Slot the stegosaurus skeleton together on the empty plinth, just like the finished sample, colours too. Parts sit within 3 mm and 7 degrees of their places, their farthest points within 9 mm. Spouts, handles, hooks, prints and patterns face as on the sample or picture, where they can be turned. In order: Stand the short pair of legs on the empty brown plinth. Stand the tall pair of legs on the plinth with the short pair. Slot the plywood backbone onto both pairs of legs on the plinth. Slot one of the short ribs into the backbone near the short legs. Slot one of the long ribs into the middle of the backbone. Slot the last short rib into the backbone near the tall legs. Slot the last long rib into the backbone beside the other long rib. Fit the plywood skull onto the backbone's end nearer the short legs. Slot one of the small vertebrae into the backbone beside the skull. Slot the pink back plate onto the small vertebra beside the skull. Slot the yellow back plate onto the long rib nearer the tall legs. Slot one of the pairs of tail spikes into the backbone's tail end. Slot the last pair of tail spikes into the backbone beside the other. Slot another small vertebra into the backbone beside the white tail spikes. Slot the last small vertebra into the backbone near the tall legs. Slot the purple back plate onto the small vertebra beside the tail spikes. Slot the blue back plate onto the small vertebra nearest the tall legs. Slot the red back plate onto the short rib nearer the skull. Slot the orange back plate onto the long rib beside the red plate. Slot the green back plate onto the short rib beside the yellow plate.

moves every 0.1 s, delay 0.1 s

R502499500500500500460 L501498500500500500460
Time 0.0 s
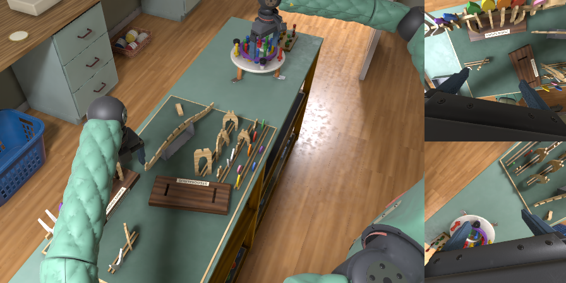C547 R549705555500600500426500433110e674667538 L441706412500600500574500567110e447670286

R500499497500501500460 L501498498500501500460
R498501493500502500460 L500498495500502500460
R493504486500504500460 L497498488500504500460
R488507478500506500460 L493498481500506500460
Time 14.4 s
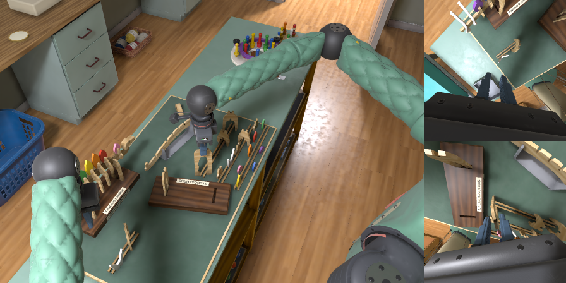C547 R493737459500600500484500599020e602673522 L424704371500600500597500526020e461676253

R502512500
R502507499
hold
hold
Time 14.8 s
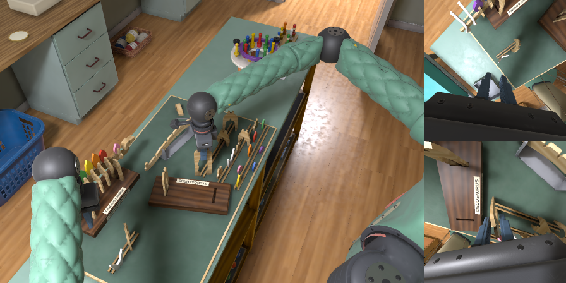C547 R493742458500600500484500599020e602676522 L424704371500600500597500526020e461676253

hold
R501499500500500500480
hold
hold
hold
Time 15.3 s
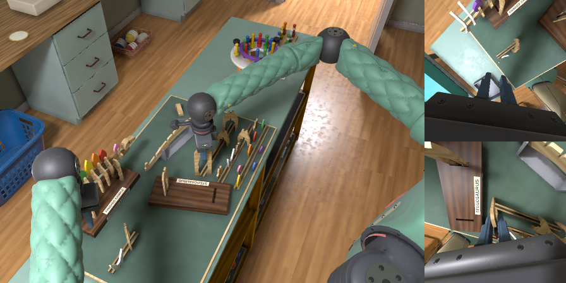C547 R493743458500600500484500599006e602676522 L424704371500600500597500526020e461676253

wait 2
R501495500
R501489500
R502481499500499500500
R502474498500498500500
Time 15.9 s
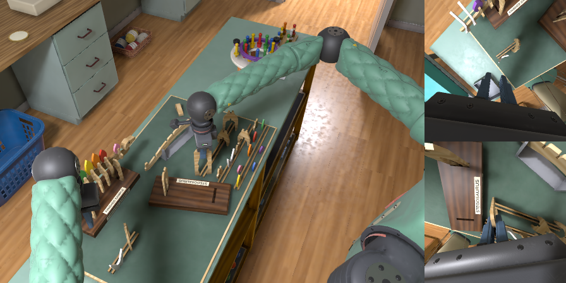C547 R493740458500600500483500599006e602675522 L424704371500600500597500526020e461676253

R503472496500495500500
R504475493500491499500
R505480490500488499500
R506486488501485499500
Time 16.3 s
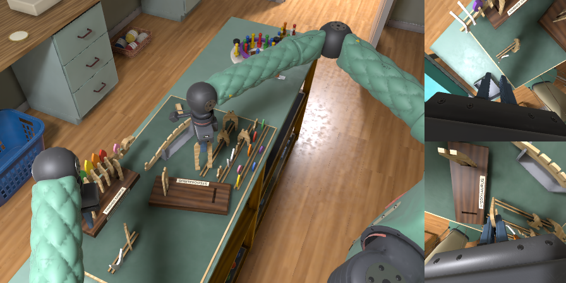C547 R494730456501600500474500597006e602670522 L424704371500600500597500526020e461676253

R506492487501482499500
R506496485500480499500
R507498485500480499500
R507499484500480499500e490500494
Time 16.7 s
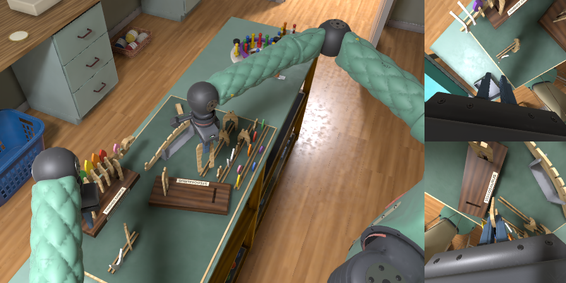C547 R495727452502600501453500589006e600669521 L424704371500600500597500526020e461676253

R507499484501480499500
R507499484501480499500
R507499485501480499500
R507499485500480499500
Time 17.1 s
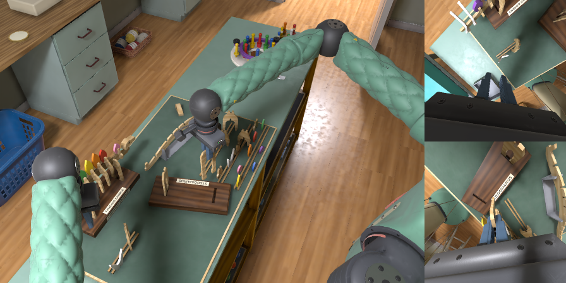C547 R498728444503600503427500569006e597668519 L424704371500600500597500526020e461676253

R506499485500480500500
R506499485501480500500
R506499485501480500500
R506499485501480499500
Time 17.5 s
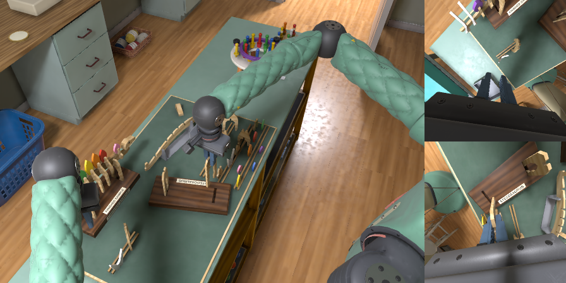C547 R500728439502600505412500548006e595668518 L424704371500600500597500526020e461676253

R506500486501481499500
R506501487501484500500
R505504490501487500500
R504510493500491500500
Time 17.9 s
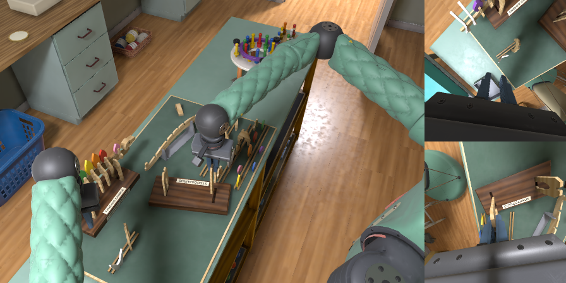C547 R502729433501600507402500521006e592668516 L424704371500600500597500526020e461676253

R503513496500495500500
R502511498
R501506499
hold
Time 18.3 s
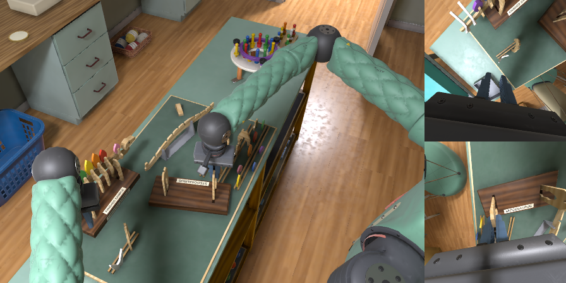C547 R503734431501600507401500515006e592671516 L424704371500600500597500526020e461676253

hold
R502498500
hold
R501500500500499500500
R501503500
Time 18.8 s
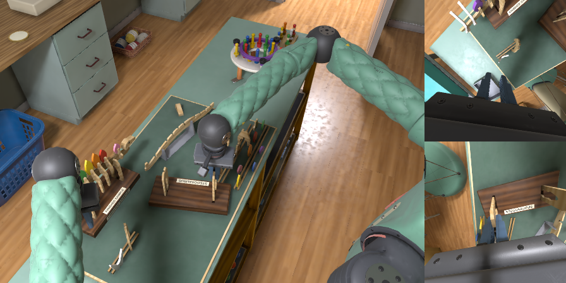C547 R503734431501600507401500515006e592671516 L424704371500600500597500526020e461676253

R502505500
R502505500
R501503499
R501501498
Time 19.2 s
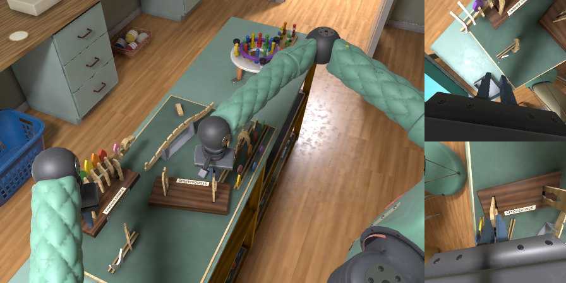C547 R503736431501600507401500514006e592673516 L424704371500600500597500526020e461676253

R502500498499500500500
R502500501497500501500
R502502503495500501500
R502504505494500501500
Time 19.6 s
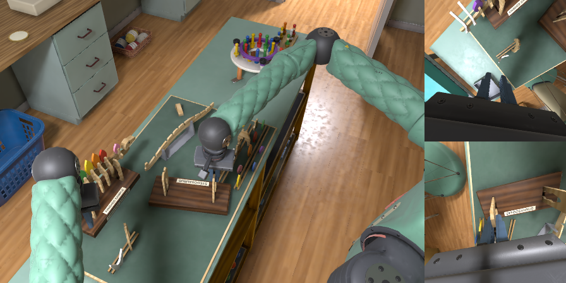C547 R503737431501600506401500514006e592673516 L424704371500600500597500526020e461676253

R502506504496500500500
R502509503498500500500
R501508501
R501509501
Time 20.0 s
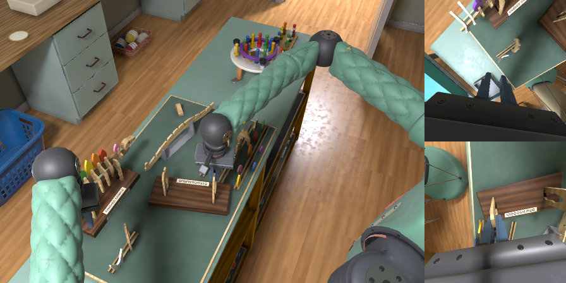C547 R503739432500600500401500514006e595678518 L424704371500600500597500526020e461676253

R502508501
R502505501
hold
hold
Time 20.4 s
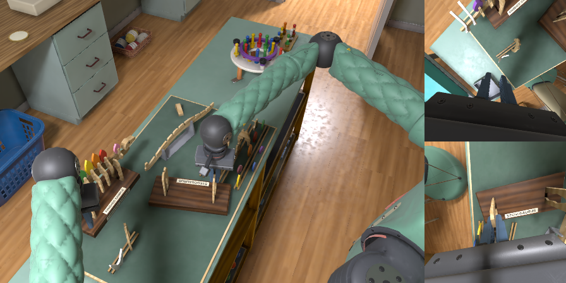C547 R503740432500600500401500514006e595678518 L424704371500600500597500526020e461676253

R502502501500500500500
R502501500500499500514
R502500500
hold
hold
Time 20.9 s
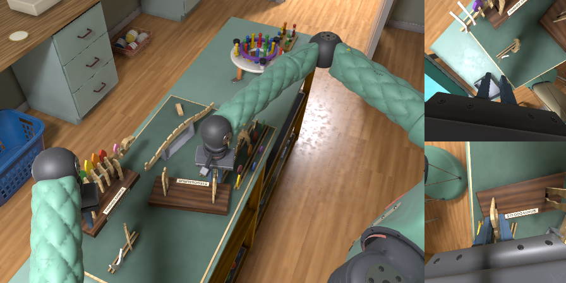C547 R503741432500600500401500513020e595678519 L424704371500600500597500526020e461676253

R501497499
R501493500
R501488500
R501478500
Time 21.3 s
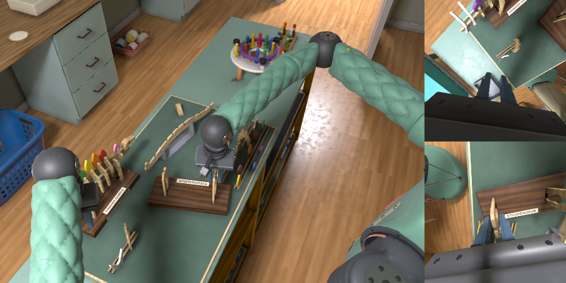C547 R503739432500600500401500513020e595677519 L424704371500600500597500526020e461676253

R501471500e498484498
R500471502500501501500
R498478506500502500500
R494488515500504500500
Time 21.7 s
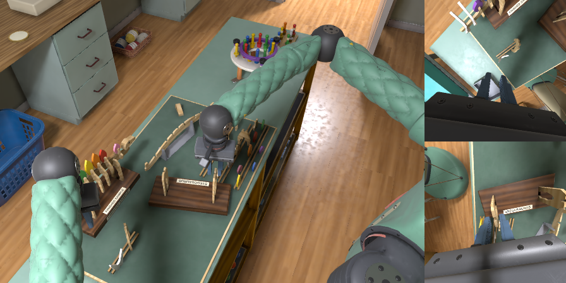C547 R503730433499600500401499513020e596672518 L424704371500600500597500526020e461676253

R488496523500506500500
R483503533500508500500
R479506540500509500500
R477507545500510500500
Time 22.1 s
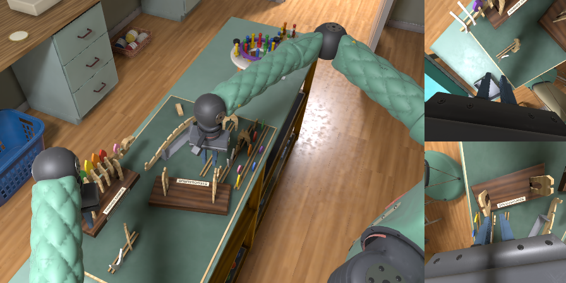C547 R496728444500600500403500523020e598672520 L424704371500600500597500526020e461676253

R476507545501511500500
R476508545501511500500
R475508546500512501500
R475508546500511501500
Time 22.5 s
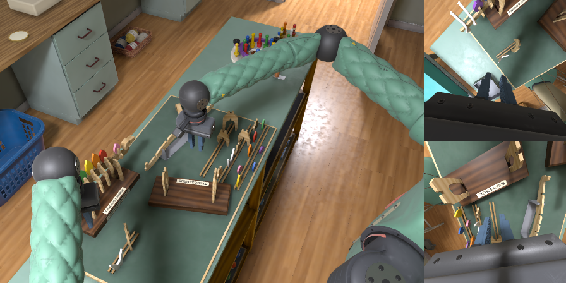C547 R486732462501600500407500538020e598674520 L424704371500600500597500526020e461676253

R475508547501511501500
R477507544501510500500
R479507540500510500500
R481507535500509501500
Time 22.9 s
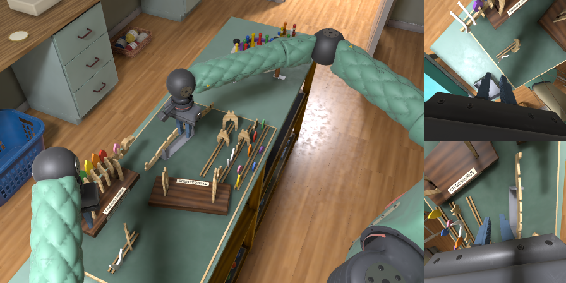C547 R476736479500600500413500550020e597676519 L424704371500600500597500526020e461676253

R484507529501507501500
R489509522501505501500
R493511515500504500500
R497510508
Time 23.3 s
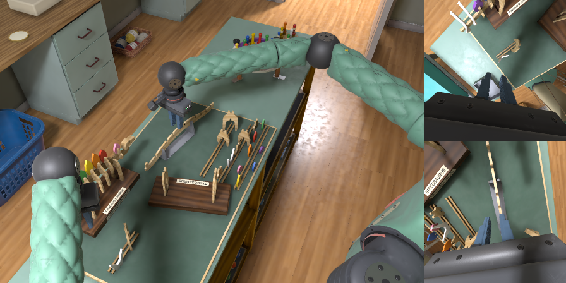C547 R469739491500600500419500559020e594679518 L424704371500600500597500526020e461676253

R499506503
R501503501501500501500
hold
hold
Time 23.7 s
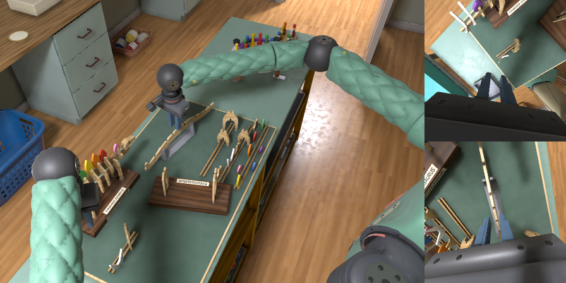C547 R468743494500600500420500560020e593681517 L424704371500600500597500526020e461676253

hold
R501504500
R501510499
R501518499e490511494
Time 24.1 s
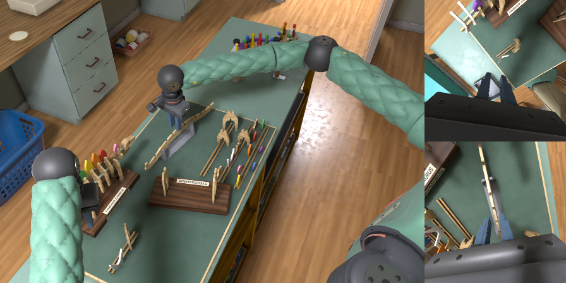C547 R468745494500600500420500560020e593681517 L424704371500600500597500526020e461676253

R500520499
R501517500
R501511499499500500500
hold
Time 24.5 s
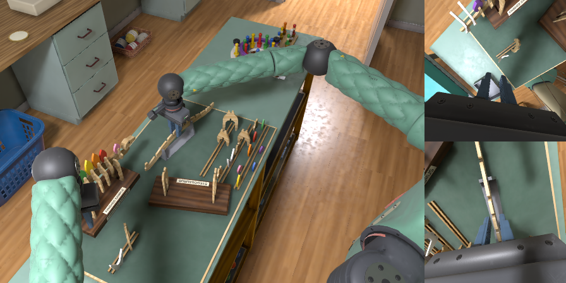C547 R468753494500600500420500561020e592685517 L424704371500600500597500526020e461676253

R502500499
R502498500
R502498500500500500480
R501498500
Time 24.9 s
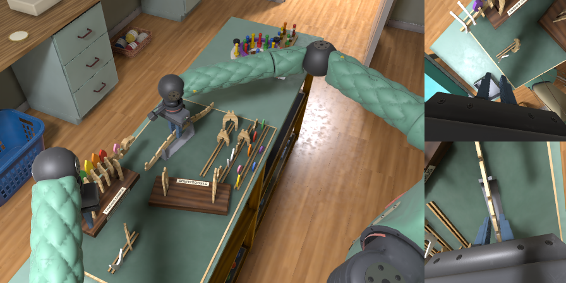C547 R468753494500600500420500561019e592685517 L424704371500600500597500526020e461676253

hold
hold
R501496500
R501491500
R502482499
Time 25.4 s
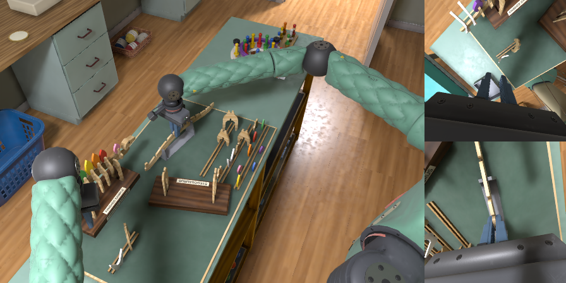C547 R468753494500600499420501561005e592685517 L424704371500600500597500526020e461676253

R502472497500501500500
R503468494501503500500
R504469490501505500500
R506473485500508500500
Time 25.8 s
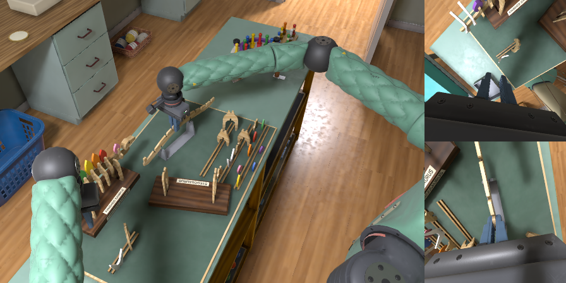C547 R468744492500600500421500562005e593680517 L424704371500600500597500526020e461676253

R506478481499510500500
R508482475500513500500
R509485470500515500500
R510487466500517500500
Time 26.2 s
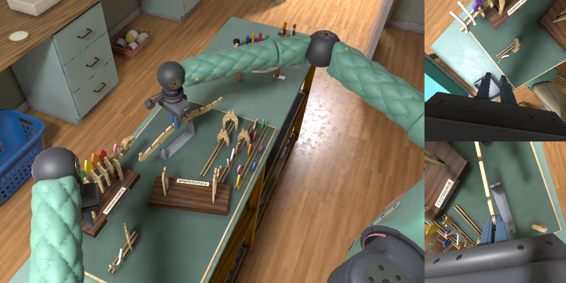C547 R470735485500600500431500572005e593676517 L424704371500600500597500526020e461676253

R510489464500519500500
R511489462500519500500
R511489462500519500500
R511489462499519500500
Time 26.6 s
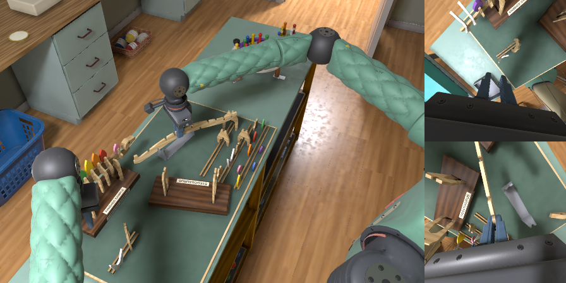C547 R474730470500600501452500588005e592673516 L424704371500600500597500526020e461676253

R511490463499519500500e489495492
R511489462500519500500
R511489463500519500500
R511490464500519500500
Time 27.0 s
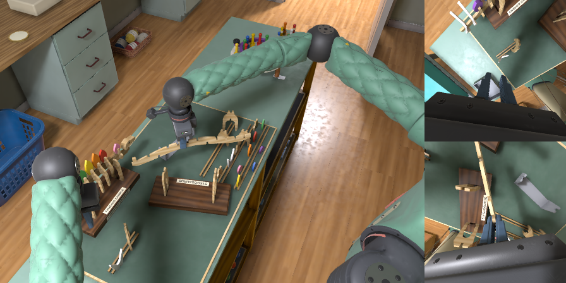C547 R478727455500600500478500598005e590669514 L424704371500600500597500526020e461676253

R510490467500517500500
R509491470500515500500
R508494475499513500500
R506500481499510500500
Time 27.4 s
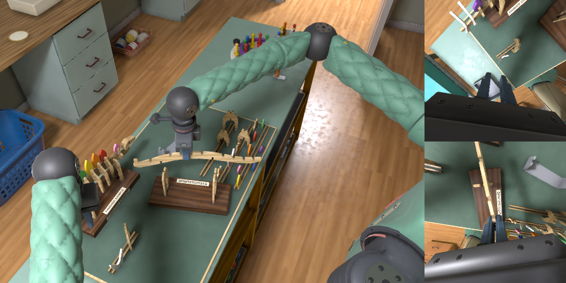C547 R481723441500600501503499600005e587666511 L424704371500600500597500526020e461676253

R504507487500507500500
R503511492
R502509497
R502505500
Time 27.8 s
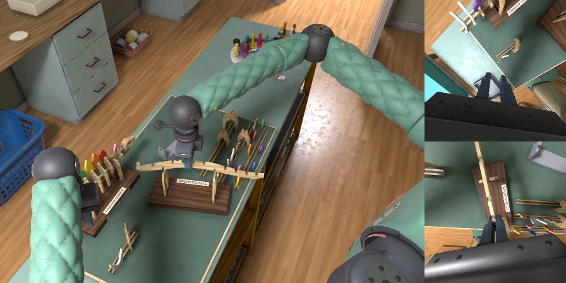C547 R483726435500600500514500599005e585667510 L424704371500600500597500526020e461676253

R502502500
hold
hold
hold
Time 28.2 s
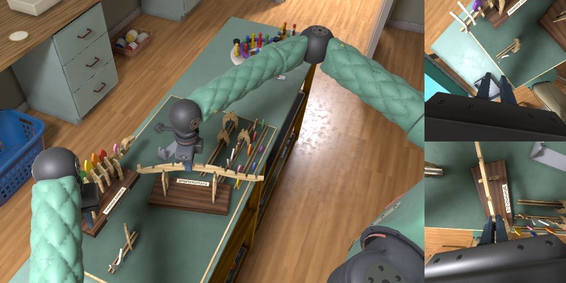C547 R483728434500600500513500599005e584668510 L424704371500600500597500526020e461676253

R501499501500501501500
R501500501
R502501500
R502503500
R501504500
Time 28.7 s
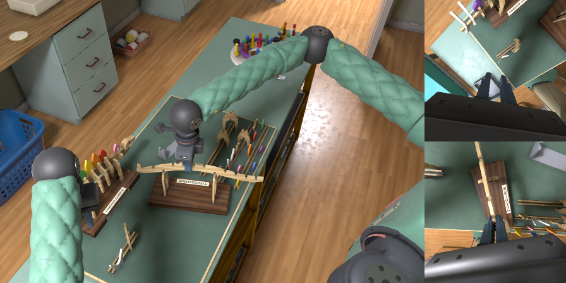C547 R483728435499600500514500599005e585668510 L424704371500600500597500526020e461676253

R501504501
R502504501
R502506501
R501506501
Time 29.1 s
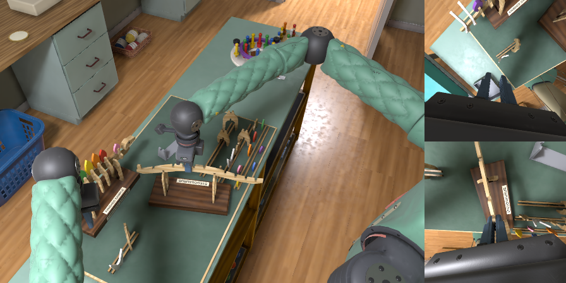C547 R483730435498600500514500599005e585670511 L424704371500600500597500526020e461676253

R501506501
R500507501500501499500
R500506501
R500505501
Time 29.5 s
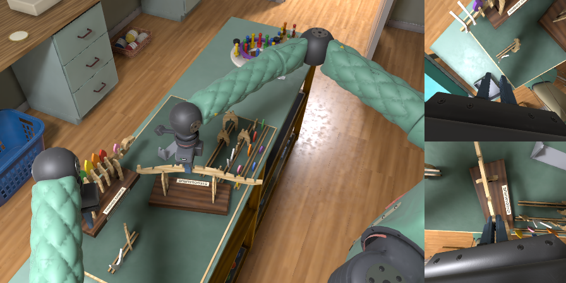C547 R483731435500600500515500599005e585670510 L424704371500600500597500526020e461676253

R500504500500500501500
R501503499
R503504499
R504505499
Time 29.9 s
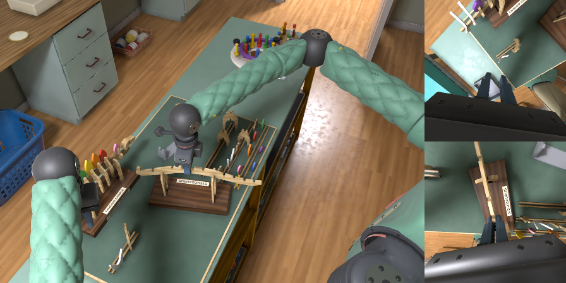C547 R482733435500600500515501599005e584671510 L424704371500600500597500526020e461676253

R505506499
R504507499
R504510499
hold
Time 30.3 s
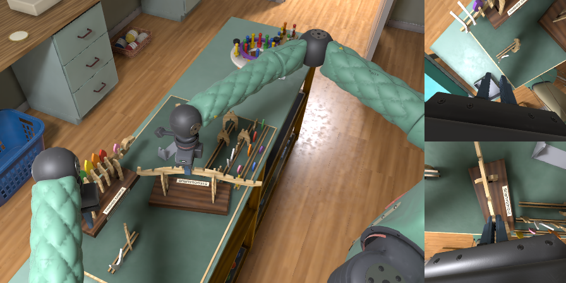C547 R482734435499600500515500599005e585671511 L424704371500600500597500526020e461676253

hold
hold
R502503500
R502500500
hold
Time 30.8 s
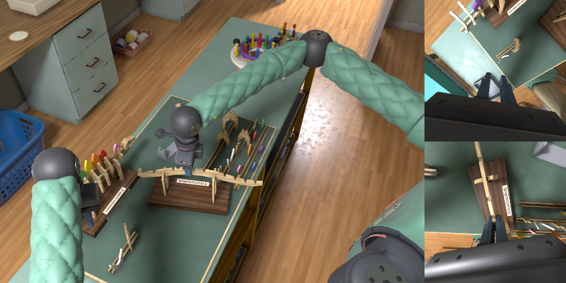C547 R483734435500600500515500599005e585672511 L424704371500600500597500526020e461676253

R503500500500501501515
hold
hold
hold
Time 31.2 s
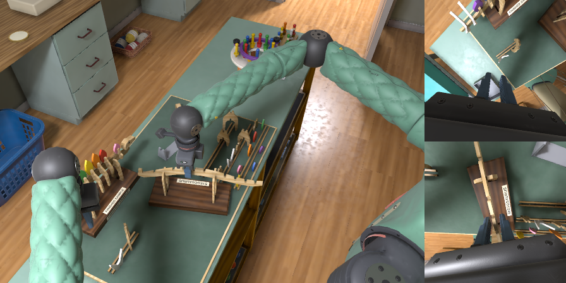C547 R483735435499600500516500599020e585672511 L424704371500600500597500526020e461676253

R501497499
R501493499
R501487500
R502478501
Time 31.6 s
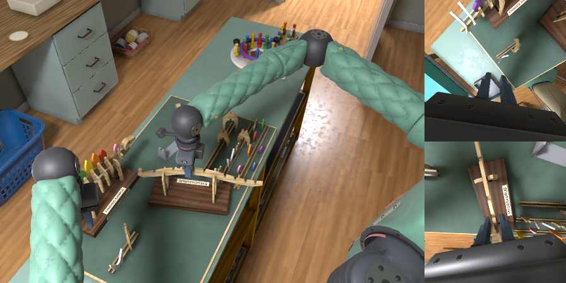C547 R483734435499600500516500599020e585672511 L424704371500600500597500526020e461676253

R503473502
R505475507500501500500
R509484514500502499500
R513494525500504500500
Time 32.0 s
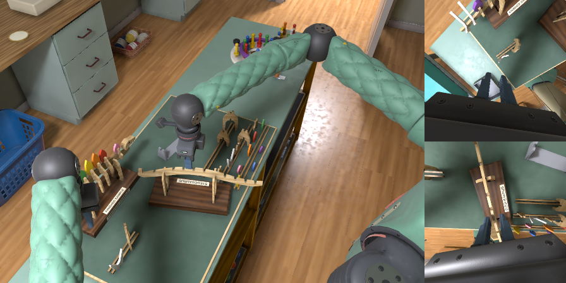C547 R484724437499600500516500599020e587667512 L424704371500600500597500526020e461676253

R517503533500506500500
R521511541500507500500
R522515544500508500500e528509518
R523518546500508500500
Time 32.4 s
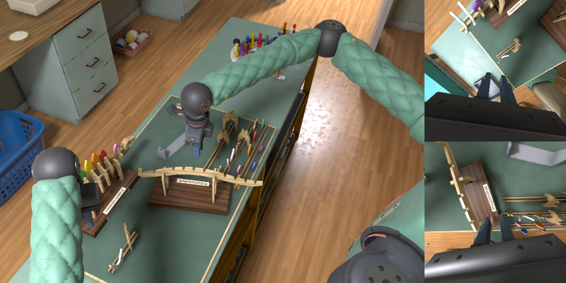C547 R492728454499600500526500597020e600668521 L424704371500600500597500526020e461676253

R524518546500508500500
R523518545500508500500
R523517546501508500500
R523517545501508499500
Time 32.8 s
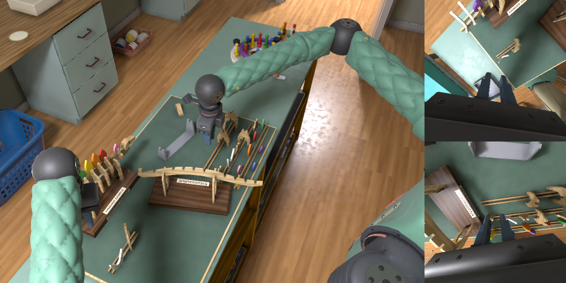C547 R500735470499600500536500593020e611671527 L424704371500600500597500526020e461676253

R521515542500508500500
R519514538500507500500
R517512532500506500500
R513509524500504500500e512506504
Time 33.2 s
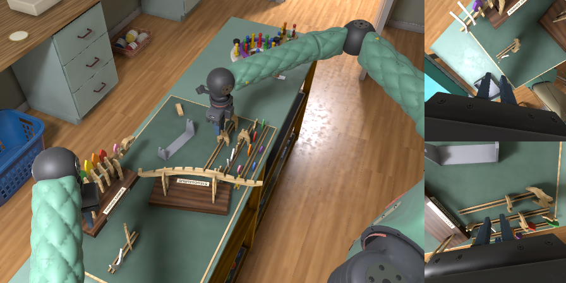C547 R508742489500600500546500589020e627676533 L424704371500600500597500526020e461676253

R510507519500503500500e507502502
R507504513501502500500e503503501 Le497498506
R505502508
R503499504500501500500
